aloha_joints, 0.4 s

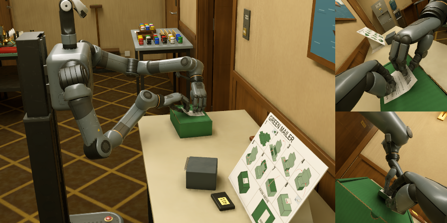R joints 11 18 -49 112 -36 -50 60, 552 32 907, 58 20 -79, 77 16 62, 6, tips 18 38 122, 25 59 123, 6 60 124, -13 57 121. L joints 54 34 -40 80 87 -77 -39, 616 51 893, -9 -3 -100, -14 99 -1, 0, tips 17 -44 123, 24 -54 124, 6 -49 123, -13 -51 121. Torso joints 618. Base. Camera 241 -1781 1605, 12 93 -36, 99 -14 -2
[0.942, 0.602, -0.695, 1.400, 1.525, -1.341, -0.674, 0.00, 0.017, -0.044, 0.123, 0.024, -0.054, 0.124, 0.006, -0.049, 0.123, -0.013, -0.051, 0.121, 0.188, 0.308, -0.849, 1.951, -0.623, -0.870, 1.043, 0.06, 0.018, 0.038, 0.122, 0.025, 0.059, 0.123, 0.006, 0.060, 0.124, -0.013, 0.057, 0.121, 0.618, 0.000, 0.000, 0.000]

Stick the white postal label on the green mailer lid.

[0.937, 0.596, -0.702, 1.386, 1.522, -1.337, -0.684, 0.00, 0.018, -0.052, 0.120, 0.024, -0.049, 0.122, 0.006, -0.049, 0.123, -0.013, -0.051, 0.121, 0.144, 0.318, -0.869, 2.005, -0.649, -0.892, 1.037, 0.10, 0.017, 0.034, 0.123, 0.025, 0.061, 0.124, 0.006, 0.062, 0.124, -0.013, 0.062, 0.121, 0.618, 0.000, 0.000, 0.000]
